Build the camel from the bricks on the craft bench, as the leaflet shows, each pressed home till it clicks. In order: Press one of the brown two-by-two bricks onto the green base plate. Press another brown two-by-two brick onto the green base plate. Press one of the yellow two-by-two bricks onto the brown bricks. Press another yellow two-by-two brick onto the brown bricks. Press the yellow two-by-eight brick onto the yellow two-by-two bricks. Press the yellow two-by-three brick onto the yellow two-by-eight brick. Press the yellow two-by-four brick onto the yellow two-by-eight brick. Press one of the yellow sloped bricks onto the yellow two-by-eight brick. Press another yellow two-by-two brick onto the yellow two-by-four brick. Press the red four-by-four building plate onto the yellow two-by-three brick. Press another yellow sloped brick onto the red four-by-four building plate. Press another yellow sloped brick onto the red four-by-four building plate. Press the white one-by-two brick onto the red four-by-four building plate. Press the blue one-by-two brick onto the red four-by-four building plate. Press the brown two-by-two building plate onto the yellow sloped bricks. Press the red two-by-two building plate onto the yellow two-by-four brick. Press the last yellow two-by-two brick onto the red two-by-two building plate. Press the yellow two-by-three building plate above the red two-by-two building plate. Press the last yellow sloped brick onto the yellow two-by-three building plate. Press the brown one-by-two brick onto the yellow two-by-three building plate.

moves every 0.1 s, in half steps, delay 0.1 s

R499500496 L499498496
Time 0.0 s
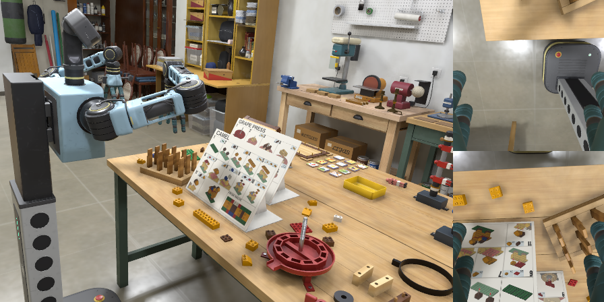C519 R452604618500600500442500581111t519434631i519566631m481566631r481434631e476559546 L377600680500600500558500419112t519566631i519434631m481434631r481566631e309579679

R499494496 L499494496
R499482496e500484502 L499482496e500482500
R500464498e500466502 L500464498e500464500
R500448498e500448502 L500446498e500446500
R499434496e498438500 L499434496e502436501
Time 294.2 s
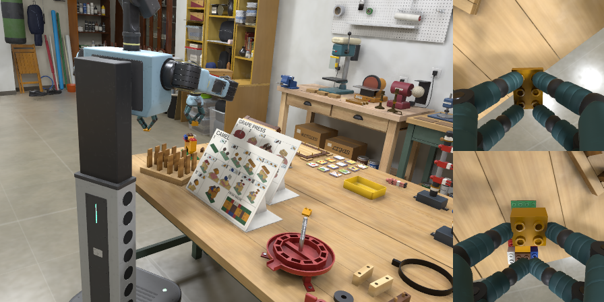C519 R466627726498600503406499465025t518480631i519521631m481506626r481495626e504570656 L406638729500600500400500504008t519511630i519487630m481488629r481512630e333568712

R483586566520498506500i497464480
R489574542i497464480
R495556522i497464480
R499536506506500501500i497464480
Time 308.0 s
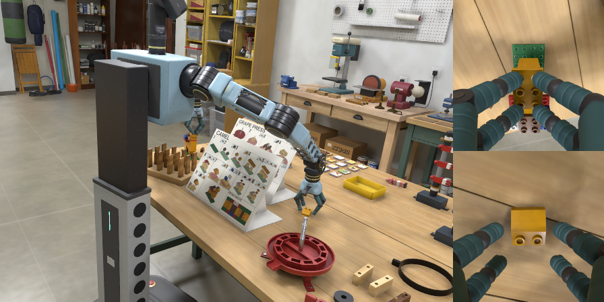C519 R597675599507599512415500552044t519470631i519530631m481530631r481470631e550574549 L467642733500600501406500467008t519511630i519487630m481488629r481512630e396571709

hold
hold
hold
hold
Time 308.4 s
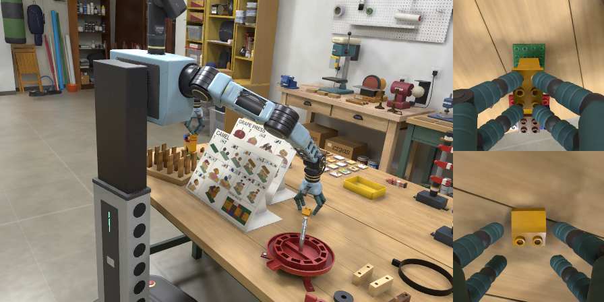C519 R597675598507599512415500552044t519470631i519530631m481530631r481470631e550575550 L467642733500600501406501467008t519511629i519487630m481487629r481512629e396571709

hold
R501498506
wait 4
L498512499
L498498499500500500500
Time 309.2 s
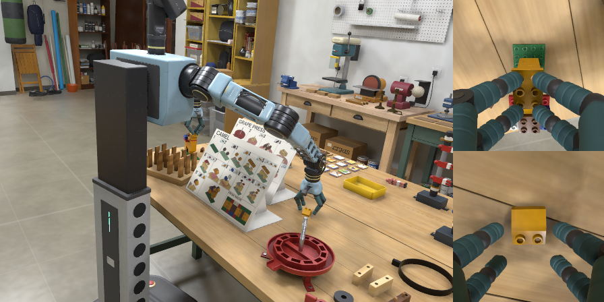C519 R598675599507599512415500552044t519470631i519530631m481530631r481470631e550575550 L467642733500600501406501467008t519511629i519487630m481487629r481512629e396571709

L498488499
L498480499
hold
hold
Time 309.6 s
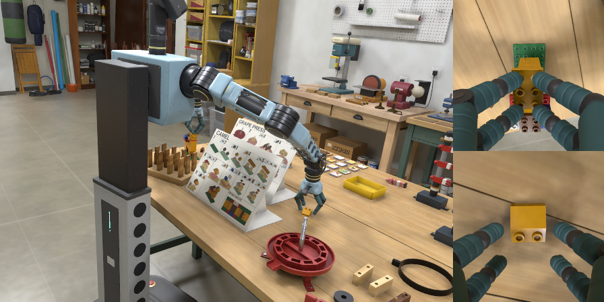C519 R598675600507599512415500552044t519470631i519530631m481530631r481470631e550575550 L467642733500600501406500467008t519511630i519487630m481488629r481512630e395570709

hold
hold
hold
hold
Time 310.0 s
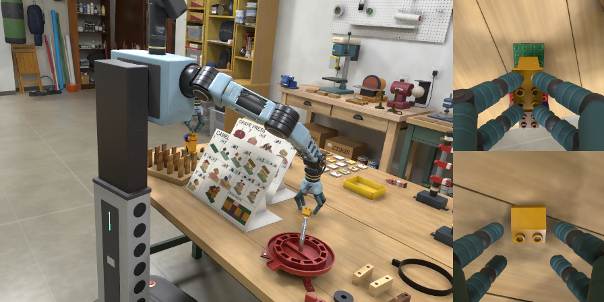C519 R598675599507599512415500552044t519470631i519530631m481530631r481470631e550574549 L467640733500600501406501467008t519511630i519487630m481488629r481512630e395570709

hold
L496504499
L496510499498502499500
L496512499
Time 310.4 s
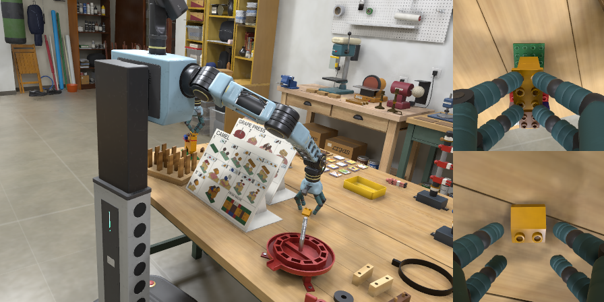C519 R598675599507599512415500552044t519470631i519530631m481530631r481470631e550574549 L467640733500600501406501467008t519511630i519487630m481488629r481512630e395570709

L498512499
L498510499
L498510499
L498510499
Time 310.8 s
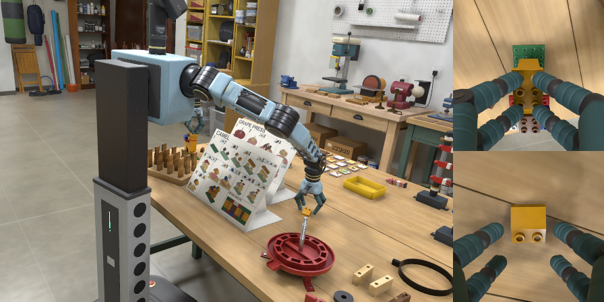C519 R598675599507599512415500552044t519470631i519530631m481530631r481470631e550574549 L467642733501600500405501468008t519511630i519487630m481488629r481512630e395571709

L498512499
L498518499
L498526499
hold
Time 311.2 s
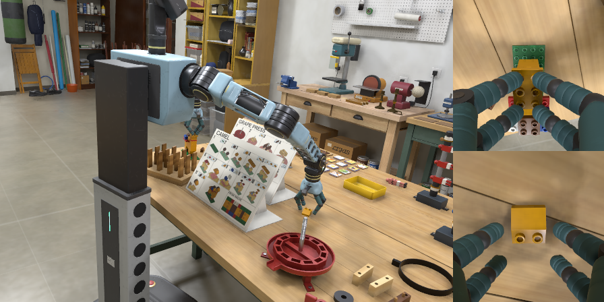C519 R598675599507599512415500552044t519470631i519530631m481530631r481470631e550574549 L467643733501600501405501468008t519511630i519487630m481487629r481512630e395571709

hold
hold
hold
Rt500511500i500488500m500488500r500512500 L498510499t500492497i500514494m500513494r500487494
L498502499t500503500i500502499m500501499r500499499
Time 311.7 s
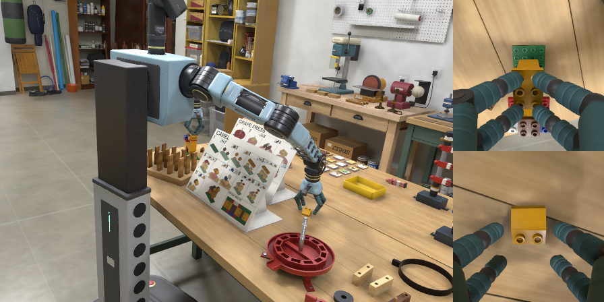C519 R598675599507599512415500552044t519470631i519530631m481530631r481470631e550575550 L467643733501600501405501468008t519511629i519487630m481487629r481512629e396572709

Rt500512500i500488500m500488500r500513500 L498500499t500515501i500488501m500487501r500514501
Rt500502499i500495498m500495499r500506498 L496498499t500519502i500483502m500482502r500519502
Rt500512495i500479491m500482492r500519491 L496496499t500520502i500480502m500481502r500521502
Rt500522490i500464481m500470483r500531482 L496490499t500509501i500488501m500489501r500512501
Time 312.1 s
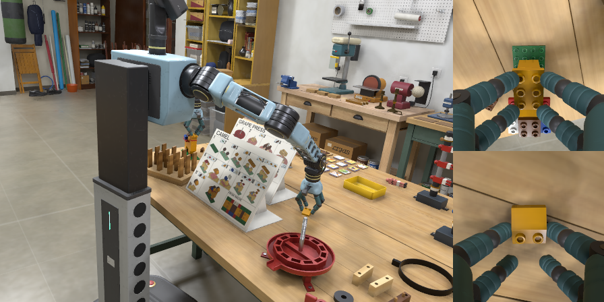C519 R598675599507599512415500552028t519479631i519523632m481518631r481482631e550575549 L467644733501600500405501468026t519522630i519480630m481480630r481520630e395572709

R498492499t500527486i500460475m500466478r500533478 L498486499i500495500m500496500r500504500
R498480499i500461476m500477485r500522485 L498482499t500499500i500499500
R498444500t500528487i500458475m500476485r500523485 L498468499
R496404501 L498454499
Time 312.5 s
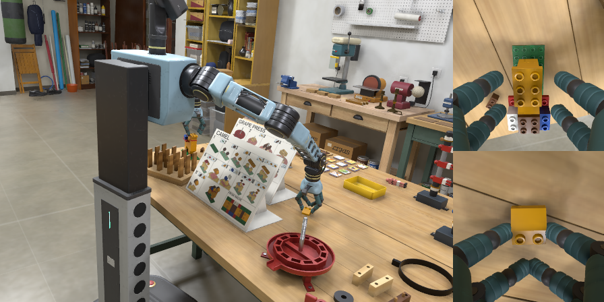C519 R598674599507599512415500552024t519480629i519521631m481505625r481495625e550574549 L467642733501600500405501468046t519531631i519469631m481470631r481531631e395571709

R495366503500496500500i500458474 L498444499
R491340506498492500500 L498440499
R488324509497486503500 L498442500e499474506
R481320517497482503500 L498448500
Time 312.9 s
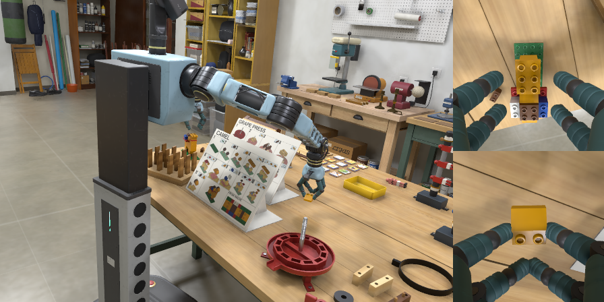C519 R597656600507599512414500551024t519480629i519521631m481505626r481495625e549565541 L467634733501600500405501468046t519531631i519469631m481470631r481531631e393568710

R472324527497480503500 L496458501
R458336541495478503500 L496470499
R435362565495476503500 L498482499
R416394586495474503500
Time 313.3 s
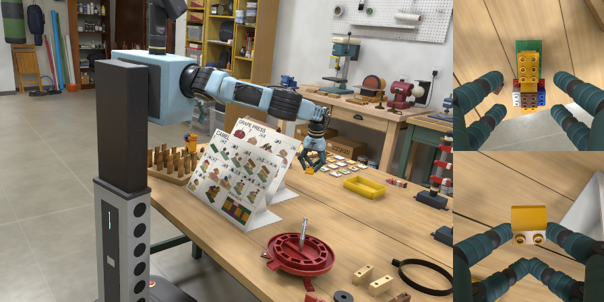C519 R594628604505599511409500542024t519480629i519521631m481505626r481495625e548557536 L467627733501600500405501468046t519531631i519469631m481470631r481531631e393565710

R396434607495472503500
R383464621495470503500e532518581 L498498500
R374486629493470504500e531526597
R373494631494470501500
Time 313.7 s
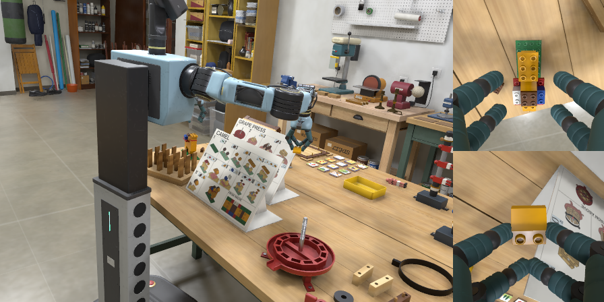C519 R579615619503600508404500528024t519480629i519521631m481505626r481495625e551558543 L467626733501600500405501468046t519531631i519469631m481470631r481531631e393565711

R371496632494470501500
R371498630494470501500
R371498630494472501500
R371498632496474501500
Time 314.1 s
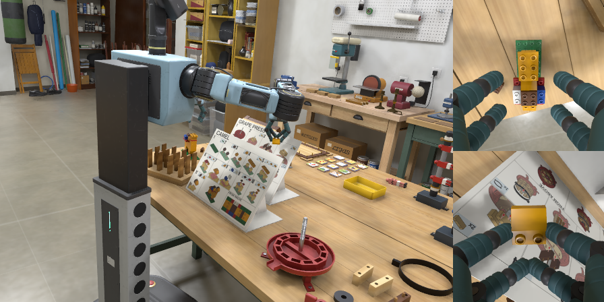C519 R559615640501600504401500512024t519480629i519521631m481505626r481495625e555563561 L467626733501600500405501468046t519531631i519469631m481470631r481531631e393565711

R371498632496476501500e477512654
R371500632498478500500
R372506627498480500500
R379514621498482500500
